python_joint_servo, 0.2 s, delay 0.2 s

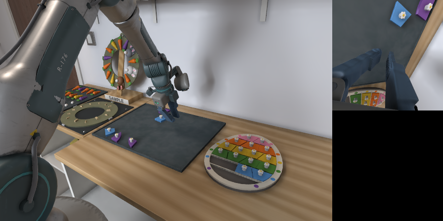R joints -55 42 95 -16 24 123, 436 532 67, 28 20 -94, 76 55 34, 17. Torso joints 150. Base. Camera 226 -283 496, 19 88 -43, 97 -24 -7
arm.servo_j([-0.963, 0.734, 1.662, -0.287, 0.425, 2.147])
arm.gripper.move(0.017)
torso.move(0.150)
base.move(0.000, 0.000, 0.000)

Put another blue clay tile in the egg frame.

arm.servo_j([-1.099, 0.883, 1.400, -0.369, 0.599, 2.481])
